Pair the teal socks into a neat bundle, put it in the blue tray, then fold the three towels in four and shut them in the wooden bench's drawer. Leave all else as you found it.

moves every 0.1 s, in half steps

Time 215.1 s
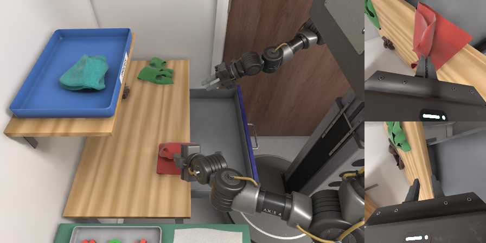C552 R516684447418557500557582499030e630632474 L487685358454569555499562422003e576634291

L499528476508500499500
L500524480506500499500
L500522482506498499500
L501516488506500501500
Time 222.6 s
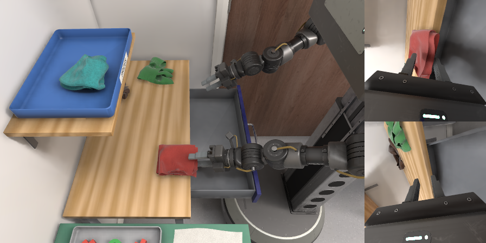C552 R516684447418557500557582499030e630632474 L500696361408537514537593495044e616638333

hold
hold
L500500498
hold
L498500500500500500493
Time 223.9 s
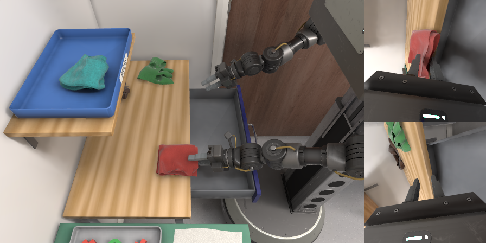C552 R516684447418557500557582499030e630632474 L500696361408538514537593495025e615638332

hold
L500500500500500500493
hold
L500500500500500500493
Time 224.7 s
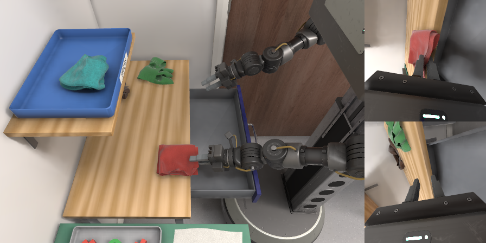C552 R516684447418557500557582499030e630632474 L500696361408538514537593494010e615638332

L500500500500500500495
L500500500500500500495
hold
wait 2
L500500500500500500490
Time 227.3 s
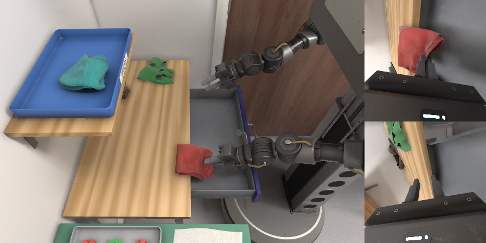C552 R516684447418557500557582499030e630632474 L514700361420558512558581491004e624636331

L518520500498500484500e500502498
L516520500498500484500e498500504
L516520500498500484500e497498506
L516520500498500484500e495500507
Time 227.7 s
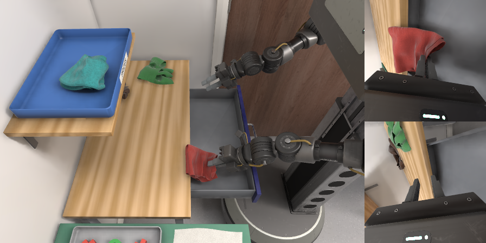C552 R516684447418557501557582499030e630632474 L518705361428568511567573490004e624636331

L514522500498500484500
L514520498496500484500
L512518499496500484500
L512518499498500484500e485504496
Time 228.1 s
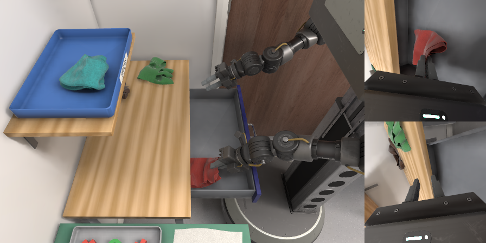C552 R516684447418557500557582499030e630632474 L521709361436576510575565488004e623636333

L512520501498500484500e483506488
L512520499498500484500e483506490
L512520499498500482500e484504500
L510520501498500482500e483502506
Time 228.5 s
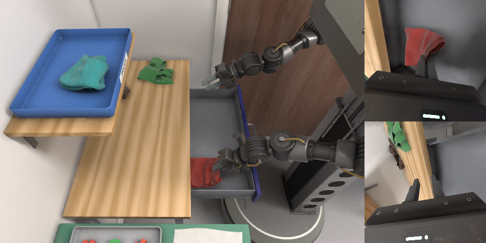C552 R516684447418557500557582499030e630632474 L523714361445583509582555488004e620637331

L510518501496500484500e483502508
L510518501496500484500
L508516501498500486500
L506512499498500486500e481504494
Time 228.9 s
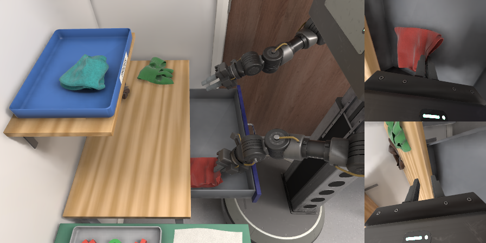C552 R516684447418557500557582499030e630632474 L525717361454589507588546487004e616638333

L506508499499500488500e480506486
L504506498499500490500e482506486
L502504500499500494500
hold
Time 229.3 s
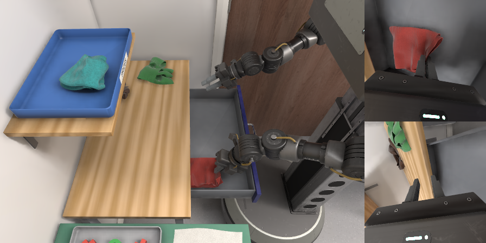C552 R516684447418557500557582499030e630632474 L526718361460591506590541486004e613639330

hold
hold
L500500500500500498510
L502500500500500496512
L502498500500500496500
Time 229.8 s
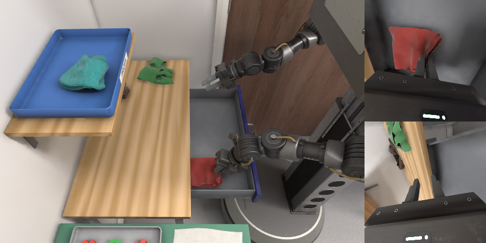C552 R516684447418557500557582499030e630632474 L526718361461592506591540486013e613639331

L504498500499500494518
L506496499499500494500
L506496499499500494508
L506496499499500494500
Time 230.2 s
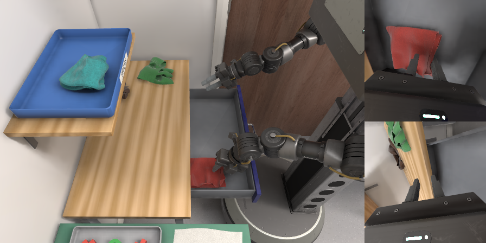C552 R516684447418557500557582499030e630632474 L527718361465593506592536486032e613639331

L506496499500500496508
L506496499500500496500
L506494499498500496500
hold
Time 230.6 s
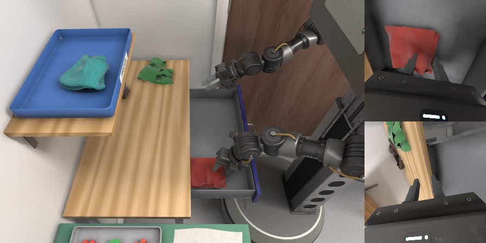C552 R516684447418557500557582499030e630632474 L529717361467594505593533485040e612639331

hold
hold
R498500500498502496500 L502494498
R496500502495502492500 L502484498
R494498505495502490500 L504474500
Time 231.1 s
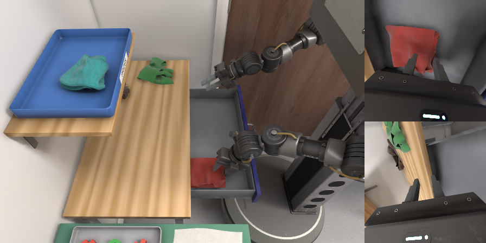C552 R515684447419559500559581497030e629632474 L529715361467594505593533486040e613639330

R492500505495504490503 L504464500
R489500505493504489500 L506458497
R485500508493504489500 L506454497500500502500
R481500510493504489500 L506456499e504502479
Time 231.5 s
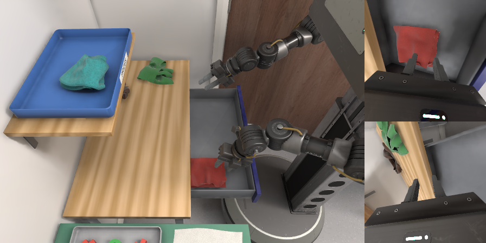C552 R513684448424564500564576493033e625633476 L530708360467594505593533486040e615639328

R479500510493504487500 L506460499e498502480
R477500513492504485500 L504470500500500500500e494502485
R475500515490504485500 L502480500
R473500515490504485500e463502514 L500490498500502502500
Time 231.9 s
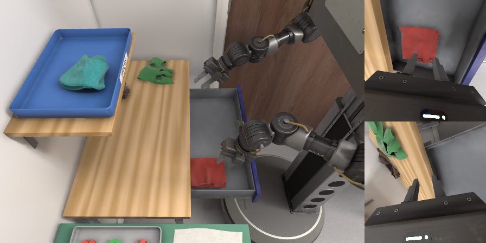C552 R508685451431572498572568485033e618633479 L531700360466594505593534486040e614639325

R473498515490504485500 L498494496
R473500515490504485500 L497496494498504504500
R472500517492504485503 L497494490497508508500
R470500517490506483500 L497494488495510511500
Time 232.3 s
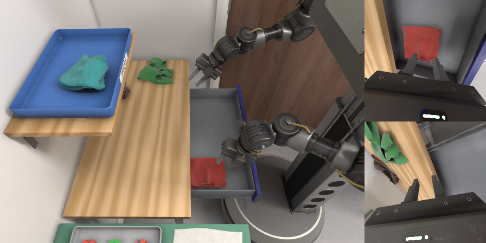C552 R502685455439579495578559479033e609633481 L530698359463593505591537482040e615639323

R470500515490506483500 L494492487495512511500
R470500515490504483500 L491488487495516513500
R470500515490504483500 L492486485494518517500
R471500515490504483500 L492484485494518519500
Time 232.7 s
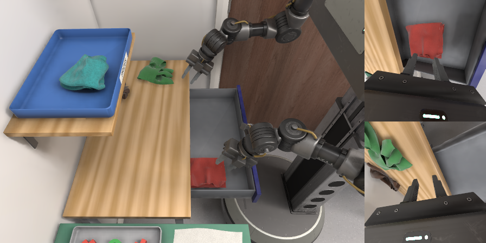C552 R496684458448585492583549472036e596634480 L529696357456590506586544472040e618639317

R471500515490504483500 L492480485494520519500
R471500515490506483500 L491478487492522519500
R473500515490506485500 L491476487492522521500
R475500515490504485500 L493474489492524521500
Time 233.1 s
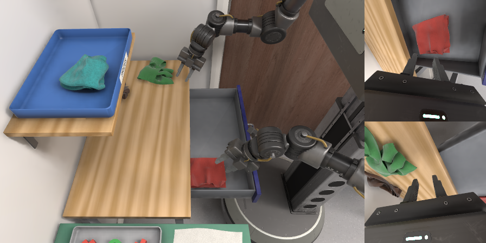C552 R490685462458590486587535465036e582633478 L527692353444582509572554456040e620638308

R475500515492504485503 L495472490492526521500e504492445
R475500513492504485500 L493470495492524523500e502492445
R479500510493504487500 L494470497492524523500
R481498510493504487500 L496470498492526523500
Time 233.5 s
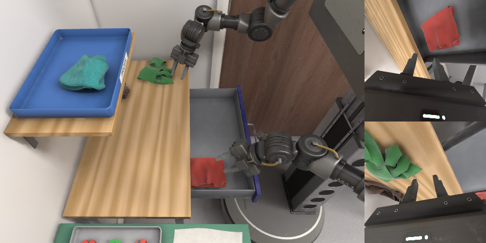C552 R485685464467593482589523460039e570629478 L526685352433573516553561441040e621636297

R485498510493504489500 L498472498492526523500
R487498507495504489500 L496472500492526521500
R489500507495504490500 L496474500492524521500
R492500505495502490500 L496476502492524519500
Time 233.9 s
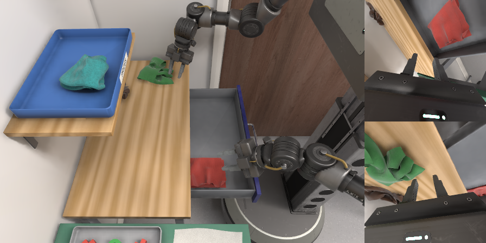C552 R482684466474594478589514457039e561625478 L525679352427563525531564429040e621634287

R496500502495502492500 L496480502492522519500
L498488500495514513500
L500496500
L500498500500500500500
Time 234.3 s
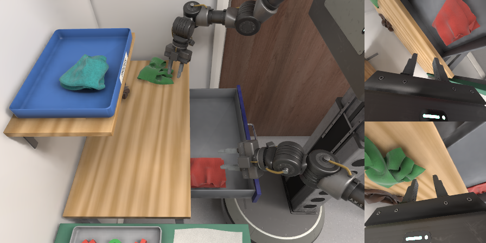C552 R481684466477594476589510456039e558624479 L525677352424557531517563424040e620632282

L500500500
R500500500500500498500
R500504500
R498510500498500498500
